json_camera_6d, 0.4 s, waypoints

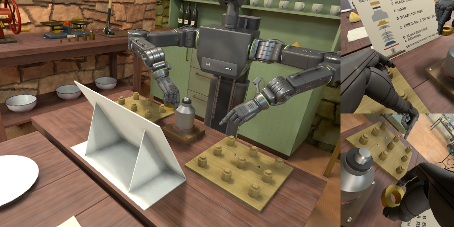R 1 -32 1020, -8 89 45, 70 37 -61, 26, tips 13 13 104, 13 65 105, 5 37 53, -8 33 48, -18 33 44. L 224 23 946, -39 54 75, 79 -22 57, 59, tips 13 9 104, 12 -88 104, 5 -37 62, -8 -34 55, -18 -33 50. Base. Camera 1346, 8 -89 -45
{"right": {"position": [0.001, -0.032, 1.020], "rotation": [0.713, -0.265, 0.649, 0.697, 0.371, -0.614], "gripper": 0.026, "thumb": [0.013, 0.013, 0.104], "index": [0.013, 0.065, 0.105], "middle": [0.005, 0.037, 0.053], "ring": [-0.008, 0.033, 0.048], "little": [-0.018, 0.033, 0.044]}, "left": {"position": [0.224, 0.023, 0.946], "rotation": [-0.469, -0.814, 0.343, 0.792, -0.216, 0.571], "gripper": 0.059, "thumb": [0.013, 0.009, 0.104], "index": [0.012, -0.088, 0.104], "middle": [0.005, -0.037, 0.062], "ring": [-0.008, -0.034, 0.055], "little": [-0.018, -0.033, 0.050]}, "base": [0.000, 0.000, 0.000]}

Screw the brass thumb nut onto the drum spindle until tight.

{"right": {"position": [0.033, -0.134, 1.009], "rotation": [0.456, -0.376, 0.807, 0.887, 0.265, -0.378], "gripper": 0.012, "thumb": [0.014, 0.032, 0.100], "index": [0.015, 0.046, 0.101], "middle": [0.005, 0.037, 0.053], "ring": [-0.009, 0.033, 0.048], "little": [-0.018, 0.034, 0.043]}, "left": {"position": [0.224, 0.023, 0.946], "rotation": [-0.476, -0.813, 0.335, 0.786, -0.222, 0.577], "gripper": 0.059, "thumb": [0.013, 0.009, 0.104], "index": [0.012, -0.088, 0.104], "middle": [0.005, -0.037, 0.062], "ring": [-0.008, -0.034, 0.055], "little": [-0.017, -0.033, 0.049]}, "base": [0.000, 0.000, 0.000]}
